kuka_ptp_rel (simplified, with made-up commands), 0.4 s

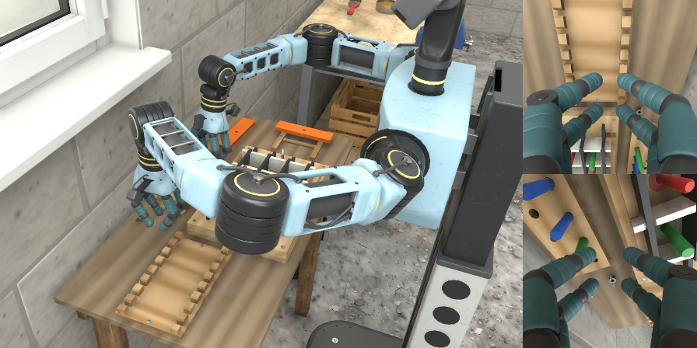R joints 89 18 -90 80 -88 79 83, 522 3 92, 5 18 -98, -93 36 2, 24, tips 19 -20 131, 19 20 131, -19 20 131, -19 -20 131. L joints 114 59 -112 100 -78 86 38, 483 290 139, 0 0 -100, 100 0 0, 13, tips 19 15 131, 19 -15 131, -19 -15 131, -19 14 131. Torso joints 666. Base. Camera 38 969 836, 27 -76 -59, -93 -36 4

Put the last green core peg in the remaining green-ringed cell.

R: PTP_REL {A1 -1.11, A2 -10.62, A3 -0.75, A4 -19.57, A5 0.45, A6 1.46, A7 -9.19}
R: GRIP(24.2)
L: PTP_REL {A1 0.06, A2 -0.05, A3 0.02, A4 0.13, A5 0.00, A6 0.04, A7 0.17}
L: GRIP(12.8)
